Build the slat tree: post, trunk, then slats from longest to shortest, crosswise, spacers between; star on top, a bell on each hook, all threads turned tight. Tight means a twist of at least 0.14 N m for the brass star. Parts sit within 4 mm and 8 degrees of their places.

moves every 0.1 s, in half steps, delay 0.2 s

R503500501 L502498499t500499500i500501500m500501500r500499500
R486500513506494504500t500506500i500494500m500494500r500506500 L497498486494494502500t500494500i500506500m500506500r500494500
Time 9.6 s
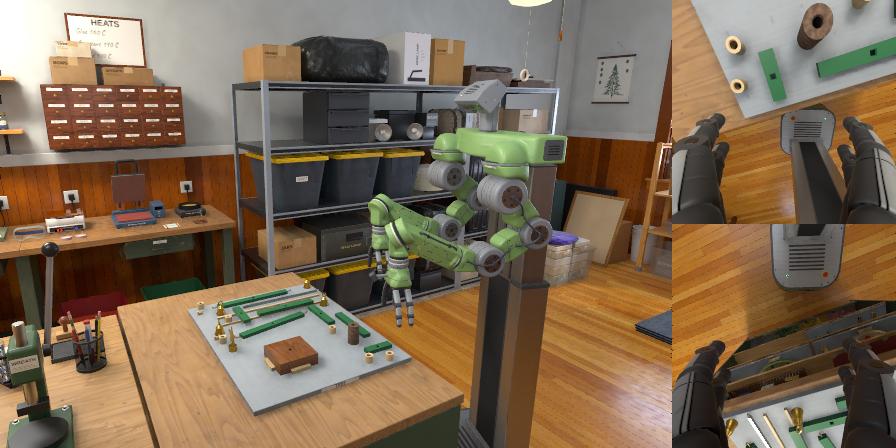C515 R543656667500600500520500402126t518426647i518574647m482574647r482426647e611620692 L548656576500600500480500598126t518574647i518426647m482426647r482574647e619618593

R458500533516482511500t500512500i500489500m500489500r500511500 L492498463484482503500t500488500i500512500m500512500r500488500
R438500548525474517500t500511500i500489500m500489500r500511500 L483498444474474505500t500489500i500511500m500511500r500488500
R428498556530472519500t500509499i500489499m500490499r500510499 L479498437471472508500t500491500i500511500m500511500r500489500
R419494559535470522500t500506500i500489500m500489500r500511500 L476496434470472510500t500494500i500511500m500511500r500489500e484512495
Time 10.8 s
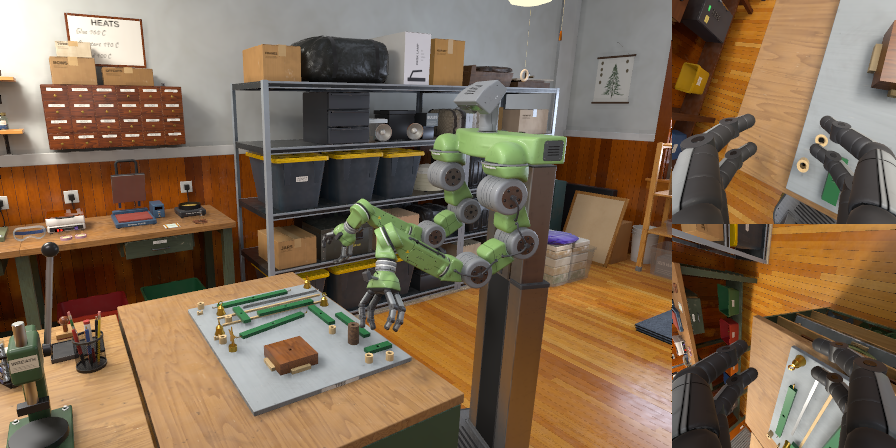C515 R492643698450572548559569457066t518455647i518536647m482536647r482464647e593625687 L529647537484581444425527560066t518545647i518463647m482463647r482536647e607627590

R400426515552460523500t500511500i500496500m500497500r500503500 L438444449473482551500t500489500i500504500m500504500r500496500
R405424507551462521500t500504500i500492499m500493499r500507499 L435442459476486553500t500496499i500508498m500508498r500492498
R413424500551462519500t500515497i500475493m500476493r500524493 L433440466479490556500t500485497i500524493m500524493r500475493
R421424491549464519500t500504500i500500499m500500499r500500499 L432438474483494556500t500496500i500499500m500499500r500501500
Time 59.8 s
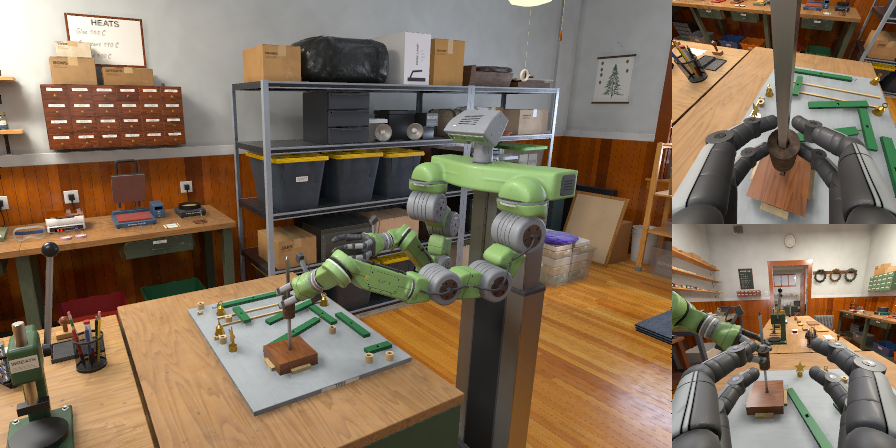C515 R506611595414500450450500586060t518462647i518538646m482538647r482462647e600654676 L466638553440555558570501571003t518511644i518492643m482478647r482522647e573623546

L504576501502500499500t500501501i500499501m500518494r500483494
L503566501t500508503i500489504m500507498r500493498
L503552501
L503538501t500503501i500495502m500511497r500490497
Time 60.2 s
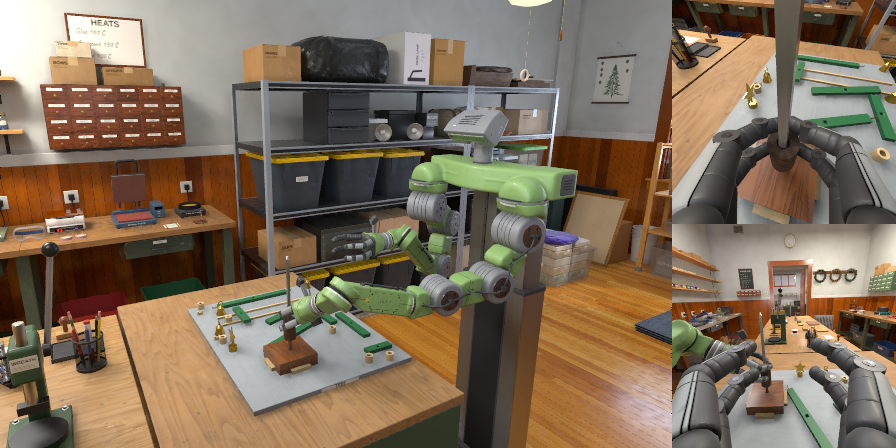C515 R506611595414500450450500586060t518462647i518538646m482538647r482462647e601653677 L467654553440555559570500571002t518511644i518493642m482478647r482522647e575630546

L504522501t500502500i500497500m500509497r500492497
Lt500508501i500491502m500501499r500499499
Lt500515502i500483502m500493500r500507500
Lt500515501i500483502m500491500r500509500
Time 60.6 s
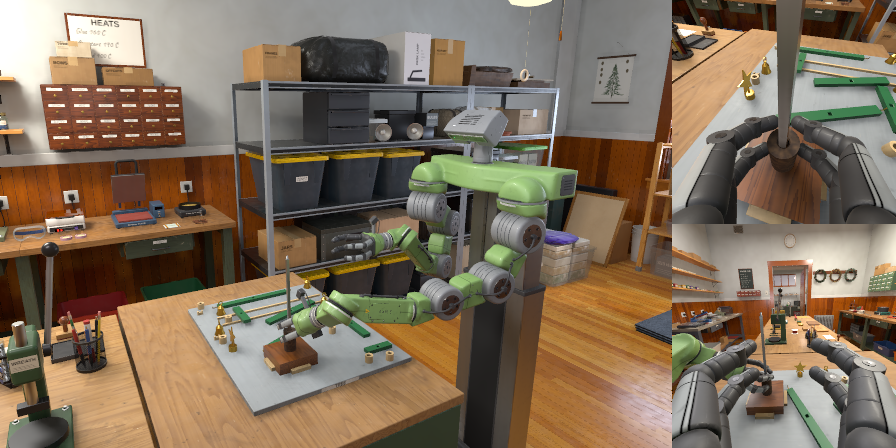C515 R506611595414500450450500586060t518462647i518538646m482538647r482462647e601653677 L467660553440555559570500571013t518516645i518487644m482477647r482522647e575632546

Lm500491500r500509500
Lt500504500m500495500r500505500
Lm500499500
hold
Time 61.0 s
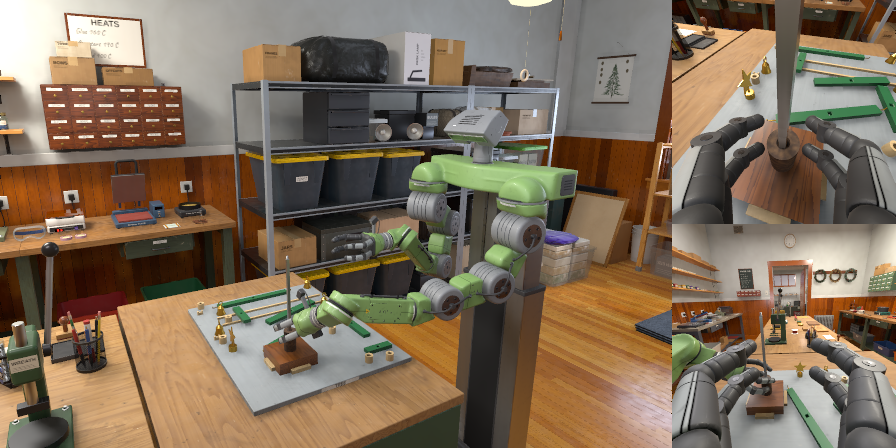C515 R506611595414500450450500586060t518462647i518538646m482538647r482462647e601654677 L467660554440555559570500571048t518532646i518469647m482467647r482532647e575632546

hold
L509486490t500501500i500499500m500499500r500501500
L519474481
L528462471i500499500
L537456471498500501500t500497500i500503500m500504500r500497500
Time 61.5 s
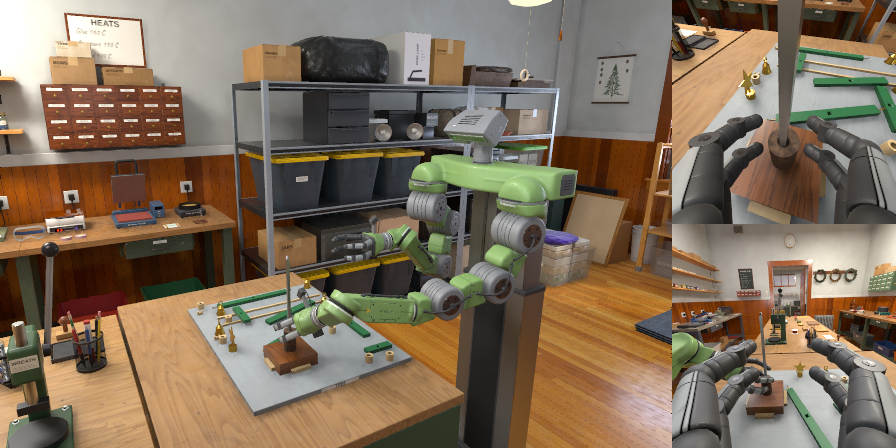C515 R506611595414500450450500586060t518462647i518538646m482538647r482462647e601653677 L468657551440555558570500572049t518533647i518468647m482467647r482532647e576632546

L544458479t500495500i500505500m500506500r500495500
L551468495t500495500i500505500r500495500
L558482516t500499500i500501500m500502500r500499500
L559494531t500495499i500507498m500508498r500493498
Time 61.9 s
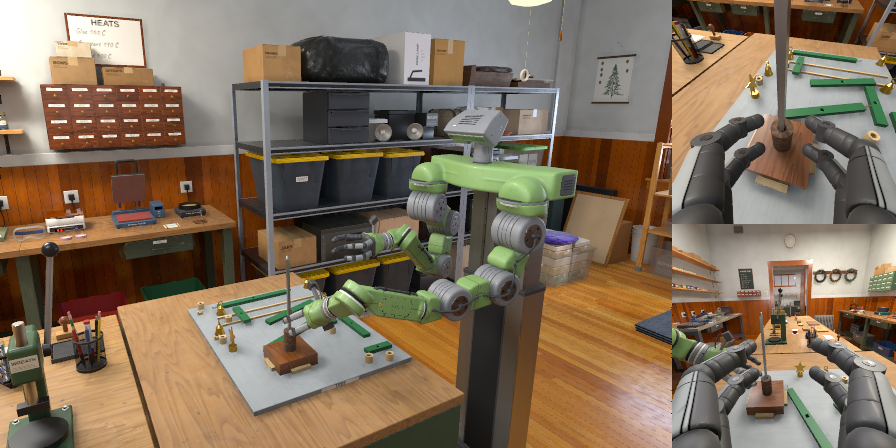C515 R506611595414500450450500586060t518462647i518538646m482538647r482462647e601653677 L476650547440555558569501572043t518530647i518471647m482471647r482529647e580632544

L548498530t500498500i500502500m500502500r500498500
L533500523502502499500t500495499i500507499m500507498r500493499
L519500513t500500501i500499501m500498501r500501501
hold
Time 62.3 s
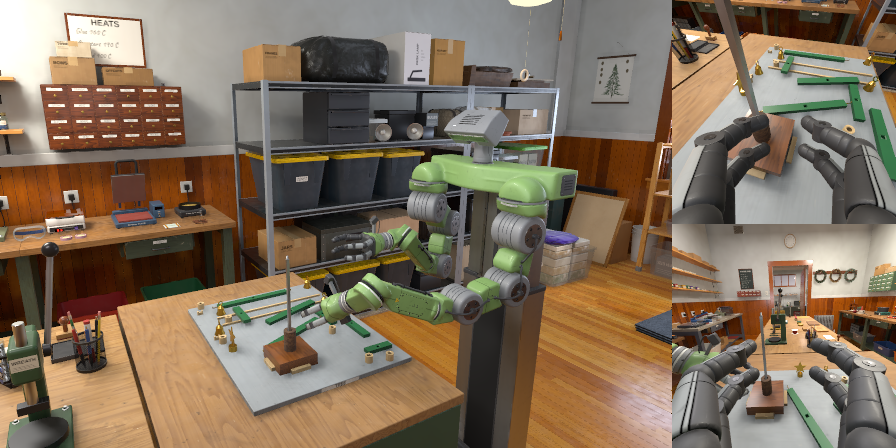C515 R506611595414500450450500586060t518462647i518538646m482538647r482462647e601654677 L487648552439555558569501572034t518525646i518476646m482476646r482525646e591637549

hold
Lm500498500
Li500499500
B500495497
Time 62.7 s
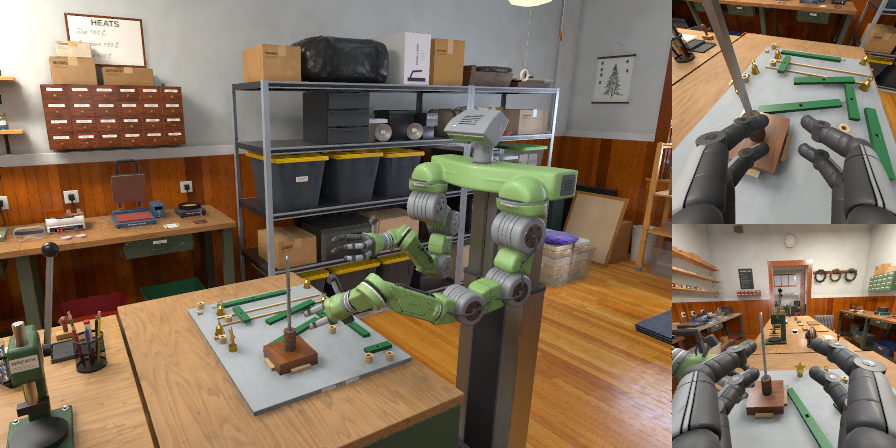C515 R506611595414500450450500586060t518462647i518538646m482538647r482462647e601654676 L488648553440555558570500572035t518526647i518475647m482475647r482526647e591638549

B499487493
B498477488
B497468482
B497459477
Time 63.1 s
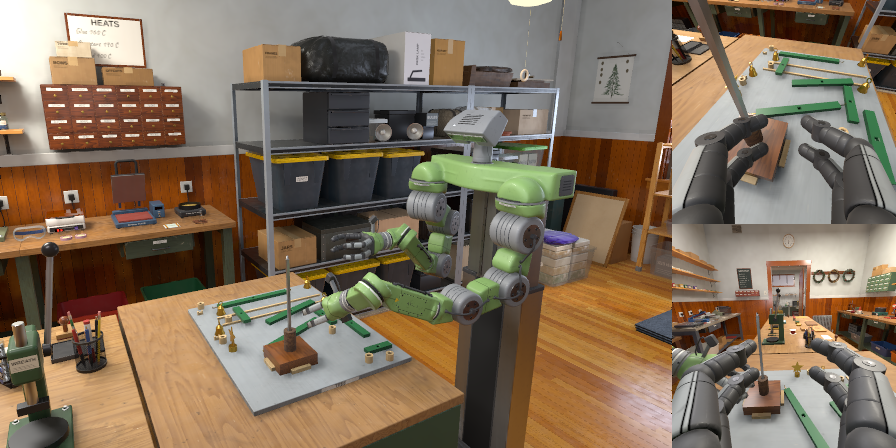C515 R504611600413500451451500587060t518462647i518538646m482538647r482462647e600654682 L485648559441554560571500570036t518526647i518474647m482474647r482526647e587638554

B496452474
B495446471
B495442468
L503498501 B494438465
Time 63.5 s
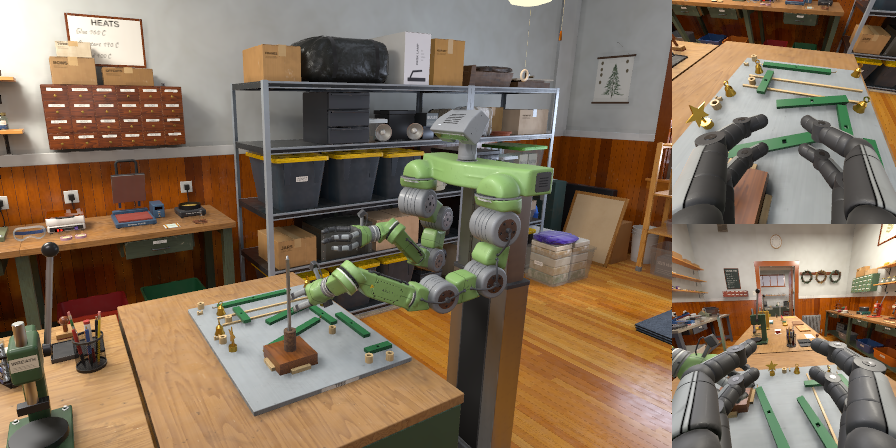C515 R493611629409500458458500591060t518462647i518538646m482538647r482462647e596653701 L472648589446555564576500565036t518526647i518474647m482474647r482526647e574638576

B494436464
B494435464
B494436464
B494438466
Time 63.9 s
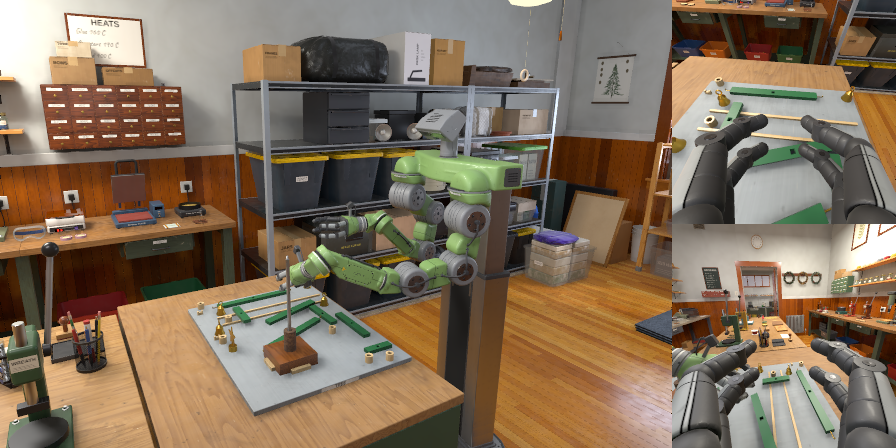C515 R485611663406500467467500594060t518462647i518538646m482538647r482462647e594654722 L459648625452555569582500557036t518526647i518474647m482474647r482526647e562638598

B495442468
B495447471
B496454474
B497461478
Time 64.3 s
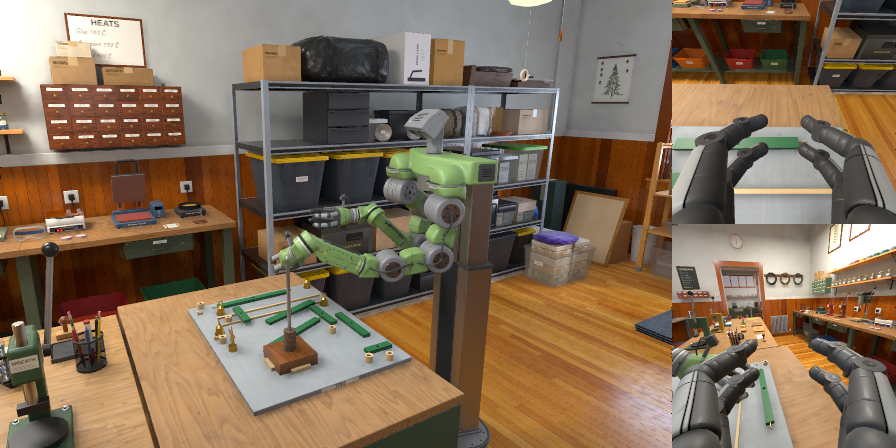C515 R478611706403500477477501597060t518462647i518538646m482538647r482462647e593653755 L449648671460555573588500548036t518526647i518474647m482474647r482526647e547638636

B498469483
B498478488
B499488493
hold
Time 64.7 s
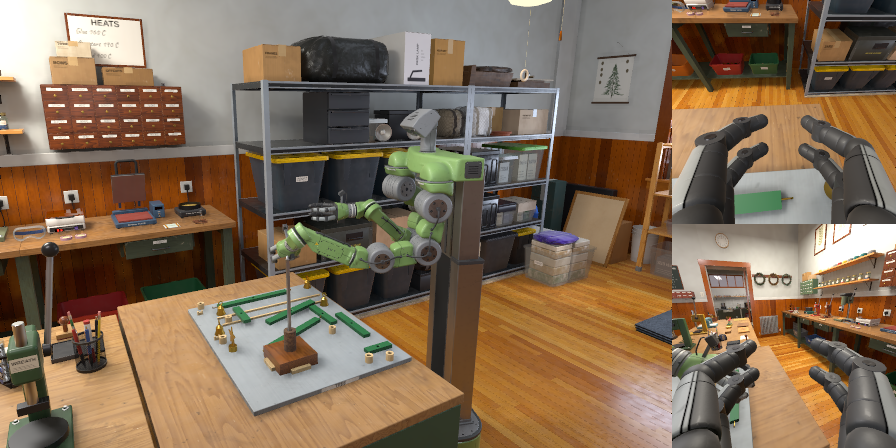C515 R477611725402500482482501598060t518462647i518538646m482538647r482462647e594654767 L446648691464555575590500543036t518526647i518474647m482474647r482526647e542638650

hold
hold
hold
hold
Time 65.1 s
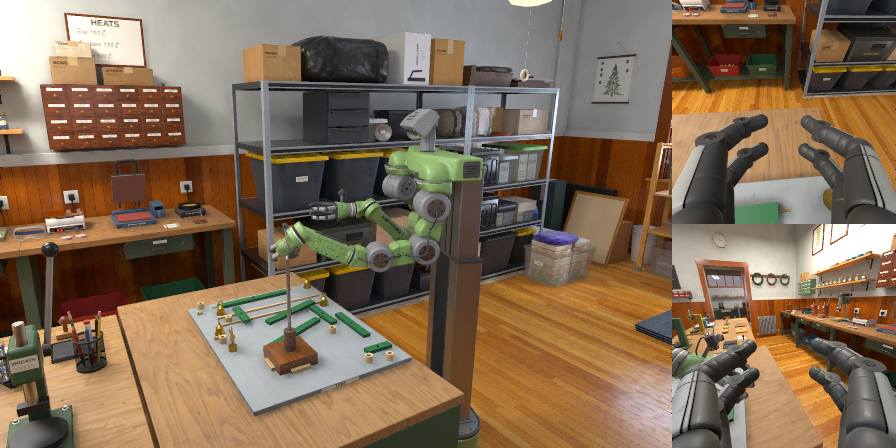C515 R477611726401500483483500599060t518462647i518538646m482538647r482462647e594654770 L445648693464555576590500543036t518526647i518474647m482474647r482526647e541638654

L496502495500488500500
L491506480500474500500
L485512467500458500500
L478514461500446500500
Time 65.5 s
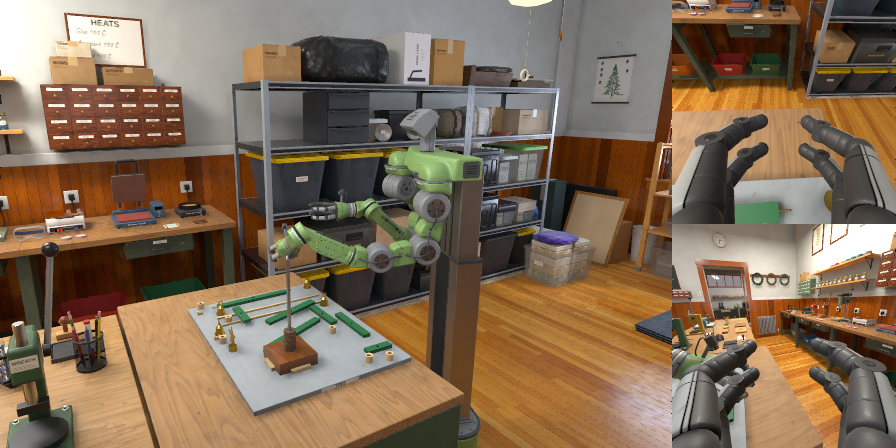C515 R477611727401500483483501599060t518462647i518538646m482538647r482462647e594654770 L444649692458555572586500551036t518526647i518474647m482474647r482526647e543639654

L475518458501440502500
L475518458499438503500
L474518460498436501500
L473518463500436500500
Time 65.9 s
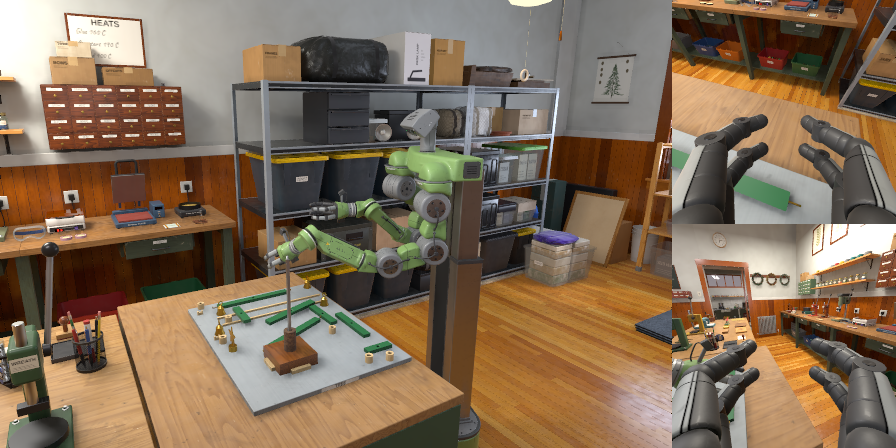C515 R477611727401500483483500599060t518462647i518538646m482538647r482462647e594654770 L439653683435555553563500578036t518526647i518474647m482474647r482526647e550644656

L473518463501436502500
L472516461499436503500
L472516461498436501500
L470518462498436501500
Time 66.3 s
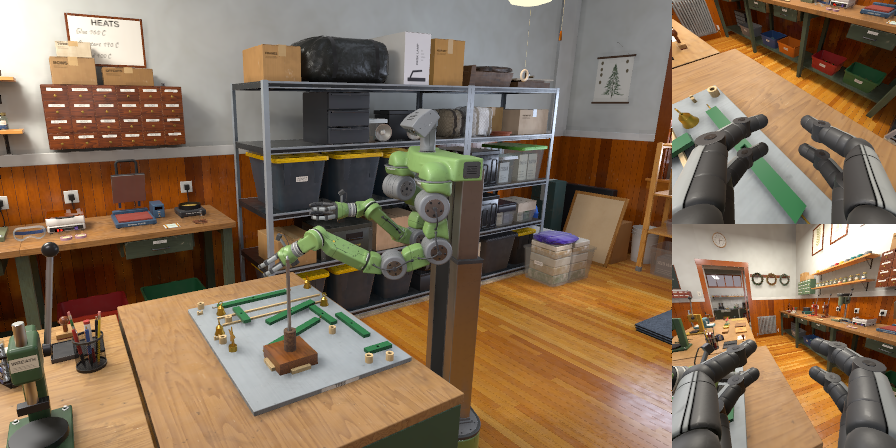C515 R477611727401500483483500599060t518462647i518538646m482538647r482462647e594654770 L431657673418555514516500599036t518526647i518474647m482474647r482526647e555647661

L470518462499436503500
L471516463499438503500
L472516467498442501500
L477520470498450501500
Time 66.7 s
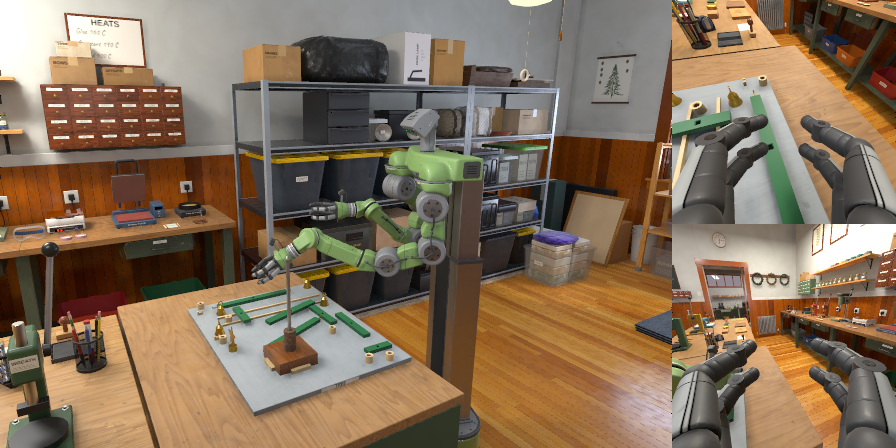C515 R477611727401500483483500599060t518462647i518538646m482538647r482462647e594654770 L424661663420555476471500596036t518526647i518474647m482474647r482526647e548645666

L487526479498468501500
L495528491500484500500
L501518497
hold
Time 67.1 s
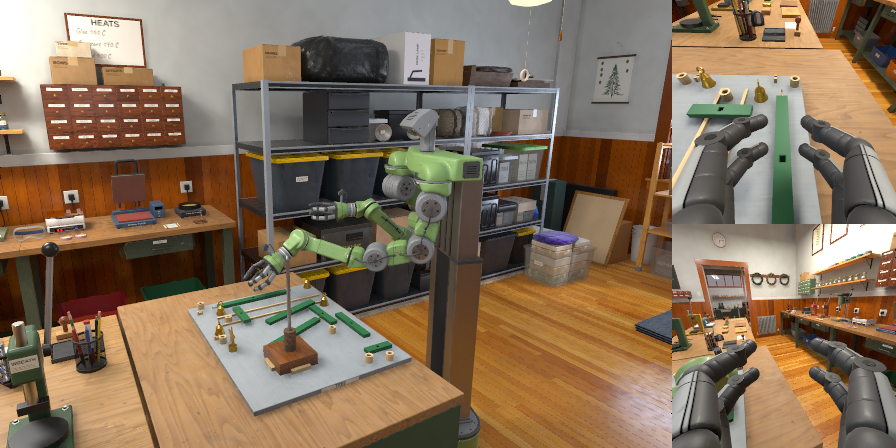C515 R477611727401500483483500599060t518462647i518538646m482538647r482462647e594654770 L420666659428555457449500586036t518526647i518474647m482474647r482526647e541643669

hold
hold
L499514498
L499526496
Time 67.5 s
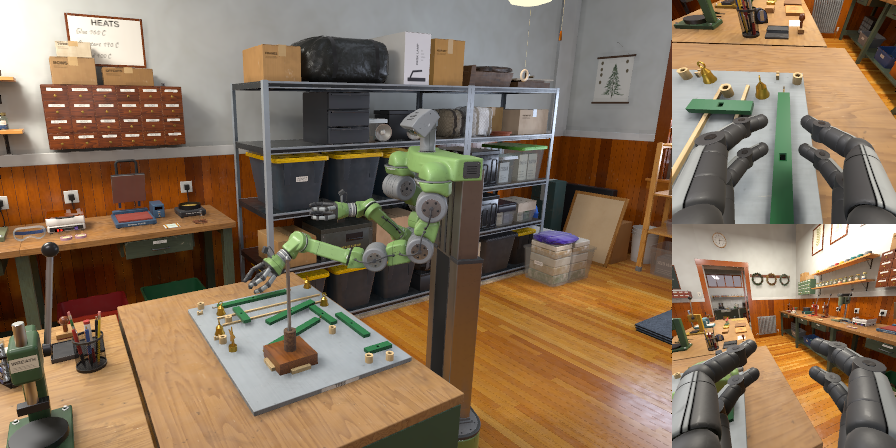C515 R477611727401500483483500599060t518462647i518538646m482538647r482462647e594654770 L421668658429555456448500585036t518526647i518474647m482474647r482526647e540643670

L501532497501498502500
L501530497
L502530499
L502522499
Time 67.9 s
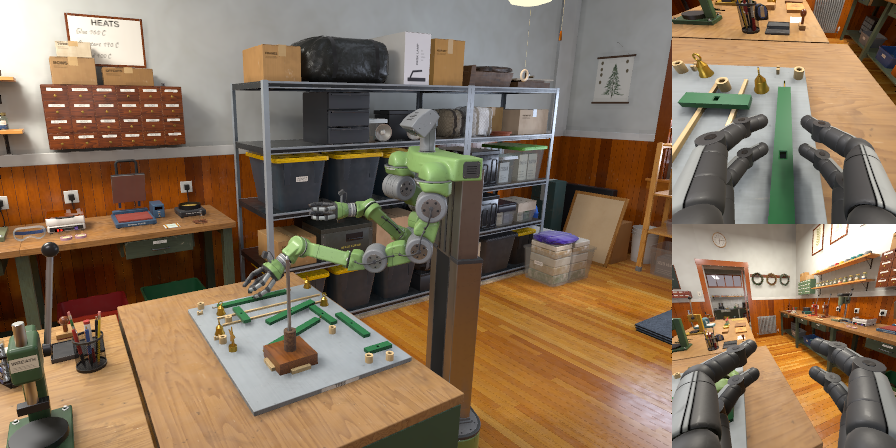C515 R477611727401500483483500599060t518462647i518538646m482538647r482462647e594654770 L420673658429554456447500585036t518526647i518474647m482474647r482526647e540644670

hold
L504502499
Lt500496500i500503500m500503500r500497500
Lt500494500i500505500m500505500r500495500
L502502499t500494500i500505500r500495500
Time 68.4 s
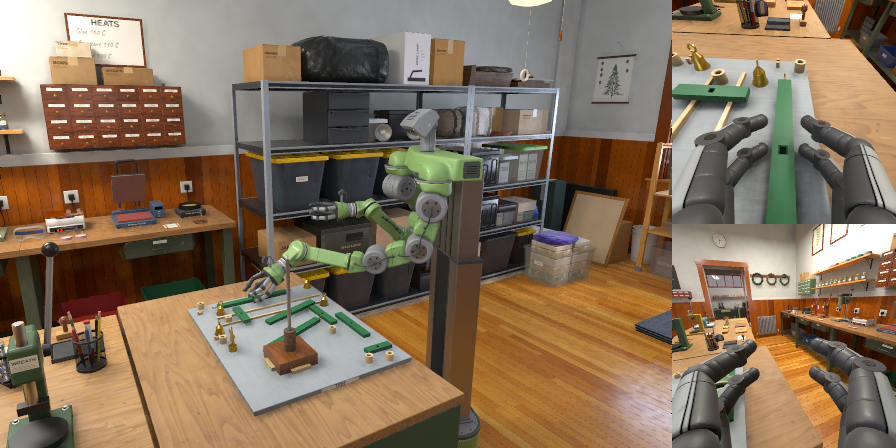C515 R477611727401500483483500599060t518462647i518538646m482538647r482462647e594653770 L420677658428554456447500585036t518526647i518474647m482474647r482526647e540645670

Lt500494500i500505500m500505500r500495500
Li500505500m500506500r500495500
Li500504500r500495500
Li500503500m500506500
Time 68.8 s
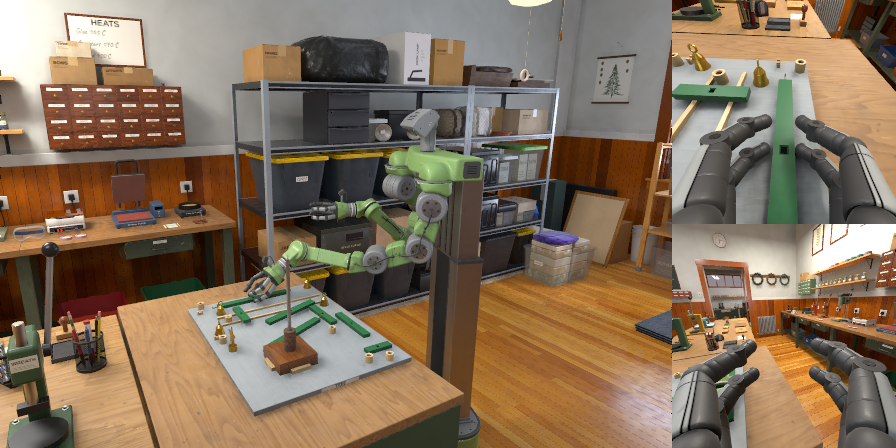C515 R477611727401500483483500599060t518462647i518538646m482538647r482462647e594654770 L420677658428554456447500585022t518518647i518480647m482477647r482521647e540645670

L502502499500500500500
Lm500507499
Lm500507498r500497499
L502504499m500508498
Lm500508498r500496499
Lm500509498
Lm500510498
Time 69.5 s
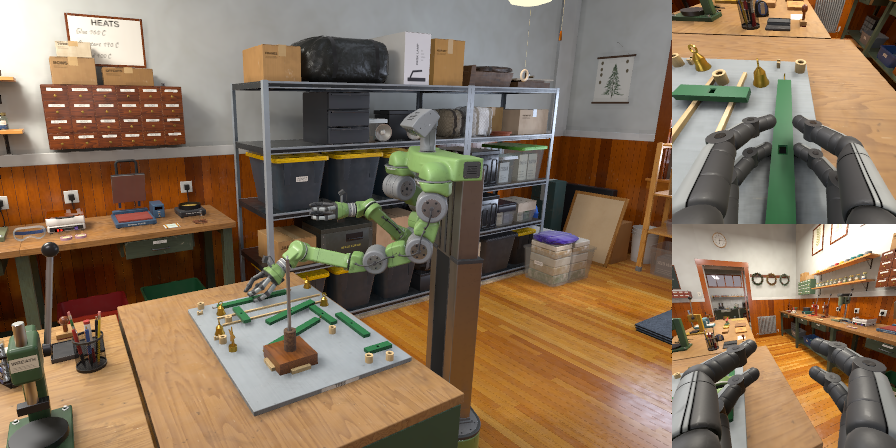C515 R477611727401500483483500599060t518462647i518538646m482538647r482462647e594654770 L420677658429554456447500585017t518517647i518484647m482480647r482519647e540645670

Lr500495499
L501500502m500510497
L500482500m500511497r500494498
L502458499500502500500
L503428497500508500500m500511496r500492497
L506414494500516500500
L508402487500532500500r500490497
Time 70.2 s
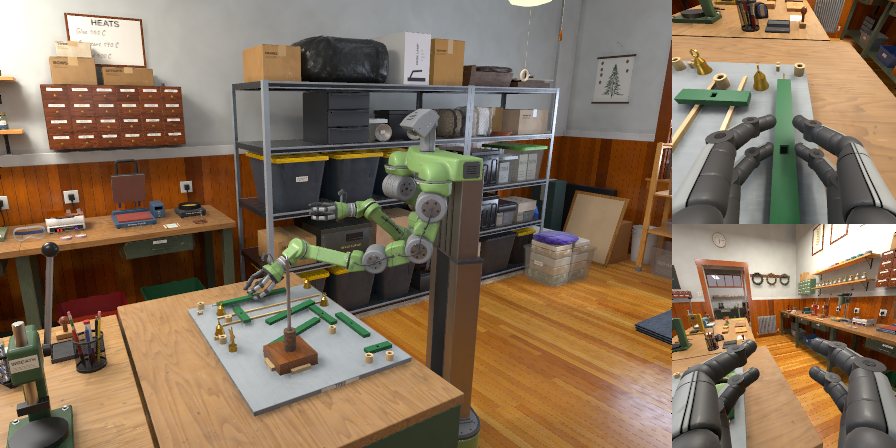C515 R477611727401500483483500599060t518462647i518538646m482538647r482462647e594654770 L420671658428554457448500586017t518517647i518484647m482482647r482520648e541644669

L510398480502546499500
L509394476502554499500r500489496
L509394476500556500500r500488496
L509394478500556500500r500487496
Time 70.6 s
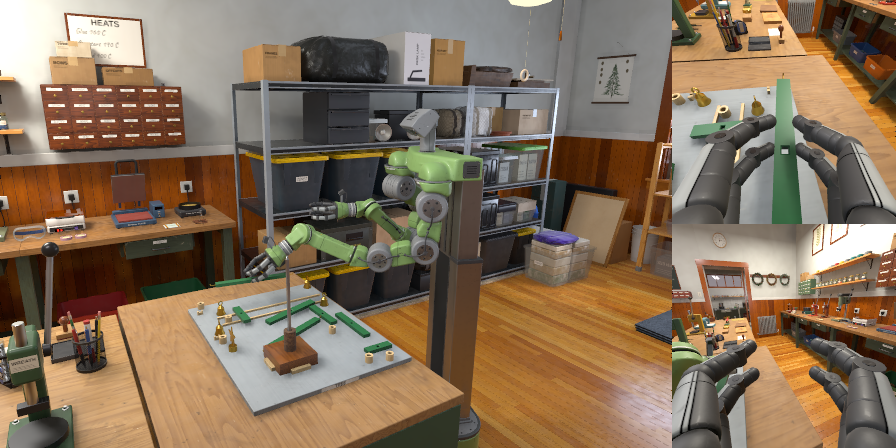C515 R477611727401500483483500599060t518462647i518538646m482538647r482462647e595653770 L421651656420555477472500596017t518516647i518484647m482483647r482521648e545640662

L508394480501556502500r500487496
L508392480503558501500m500511496r500486496
L507394478502558499500
L507390477500556500500r500486496e445420436
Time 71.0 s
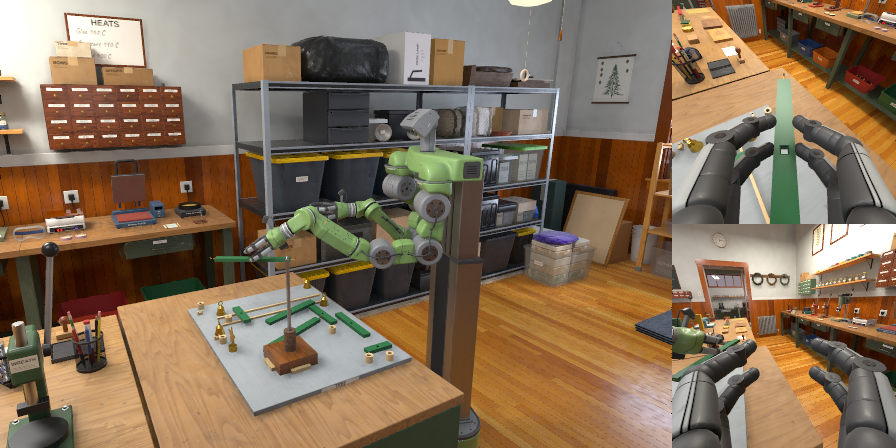C515 R477611727401500483483500599060t518462647i518538646m482538647r482462647e594654770 L423629652417554511513500599017t518516647i518484647m482482647r482519647e541630652

L507394477500556500500r500486495
L507394478502558499500m500512496r500485495
L508394480502556499500m500513495
L506400481502552499500r500485494
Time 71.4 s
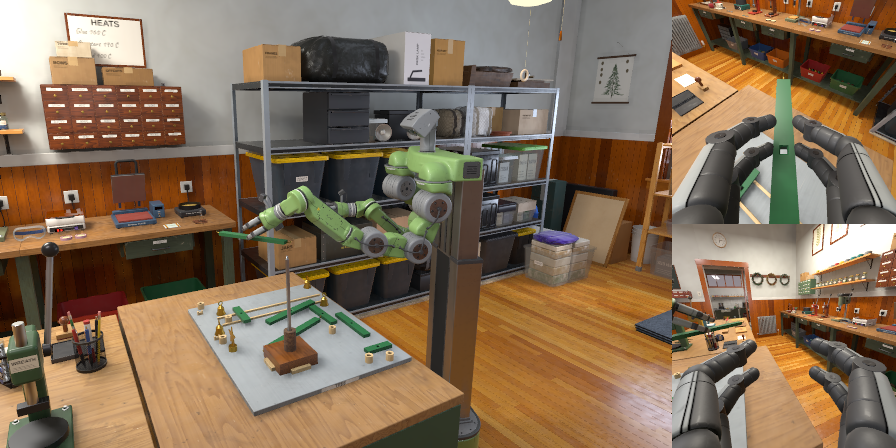C515 R477611727401500483483500599060t518462647i518538646m482538647r482462647e595653770 L424607649428554543552500586017t518516647i518484647m482482647r482519647e530611639

Re499502498 L507408483500548500500r500484494e450378453
L506426487500536500500m500514495
Re497502499 L506448492500524500500e471430476
L506472498500514500500m500515495r500484494
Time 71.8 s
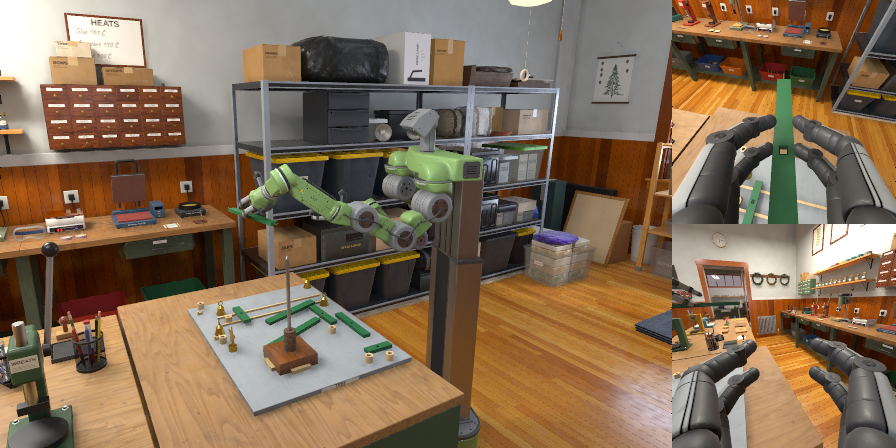C515 R477611727401500483483500599060t518462647i518538646m482538647r482462647e595654770 L425589646447554565577499563017t518516647i518484647m482481647r482518647e522591631

L504486501
Lm500516494r500483494
L503498501
Lm500517494
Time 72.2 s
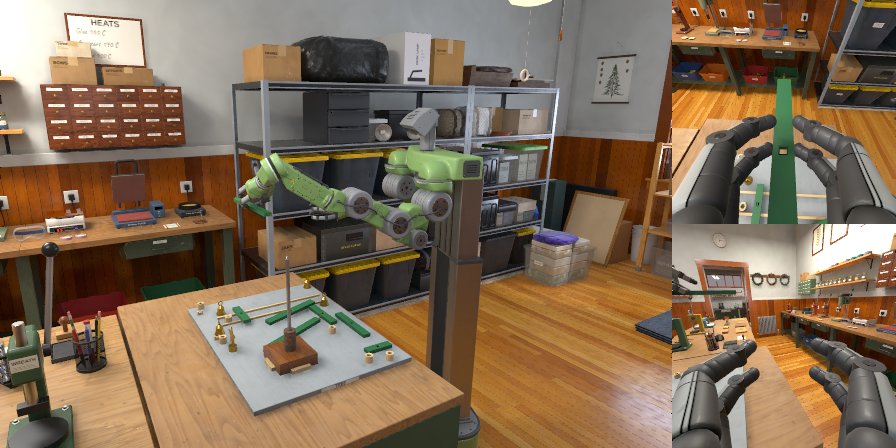C515 R477611727401500483483500599060t518462647i518538646m482538647r482462647e594654770 L426582645455554571585499553017t518516647i518484647m482481647r482518647e518581628

hold
Lr500482493
L503498503m500518493
hold
hold
Lm500519493r500481493
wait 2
Lm500520492r500481492
B500501500
Lr500480492 B499502500
